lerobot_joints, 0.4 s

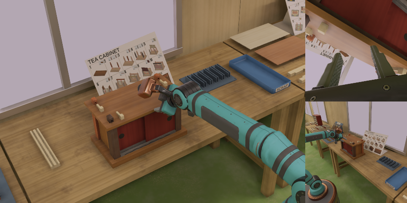R joints -12 -26 121 0 33 -43, 556 108 1058, 77 17 -61, -56 63 -54, 50. Base. Camera -668 596 2042, 75 -28 -59, -38 -92 -5
{"j1.pos": -12.3, "j2.pos": -26.1, "j3.pos": 120.7, "j4.pos": -0.2, "j5.pos": 33.0, "j6.pos": -42.9, "grip.pos": 45, "forward.pos": 0.0, "left.pos": 0.0, "turn_left.pos": 0.0}

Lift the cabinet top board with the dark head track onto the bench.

{"j1.pos": -15.4, "j2.pos": -29.4, "j3.pos": 128.7, "j4.pos": 0.1, "j5.pos": 13.9, "j6.pos": -56.0, "grip.pos": 45, "forward.pos": -0.1, "left.pos": 0.1, "turn_left.pos": 0.0}
